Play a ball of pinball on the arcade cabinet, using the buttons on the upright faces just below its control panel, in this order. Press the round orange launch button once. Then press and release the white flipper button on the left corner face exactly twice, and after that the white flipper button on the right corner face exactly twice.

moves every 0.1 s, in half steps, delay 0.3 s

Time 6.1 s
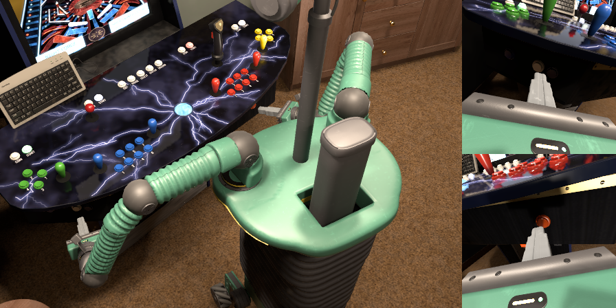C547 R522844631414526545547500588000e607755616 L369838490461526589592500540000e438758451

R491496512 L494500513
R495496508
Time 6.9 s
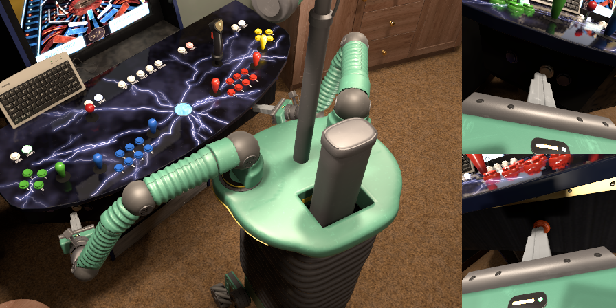C547 R518845634415526545547501588000e604755616 L364840495462526589592500540000e436763454

hold
L498500501500502500500
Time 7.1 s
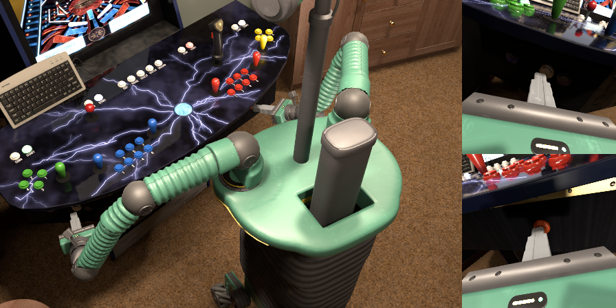C547 R518845634415526545547501588000e604755616 L364840495462526589592500540000e436763454

hold
L501498502
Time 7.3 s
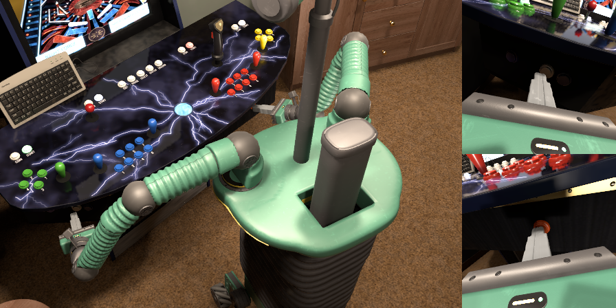C547 R518845634415526545547501588000e604755616 L364841495462526589592500540000e436763454

hold
R507496496 L501498509
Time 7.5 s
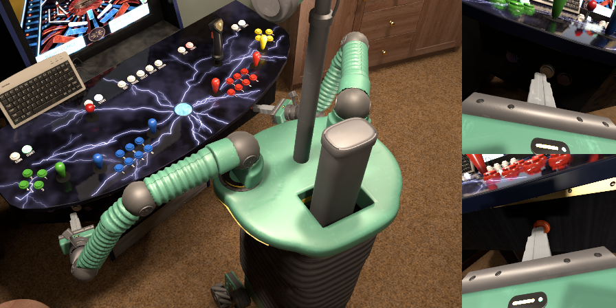C547 R518845634415526545547500588000e604755616 L363841495462526589592500539000e436764455

R526496477 L501498521
R553498486501498502500 L500498531
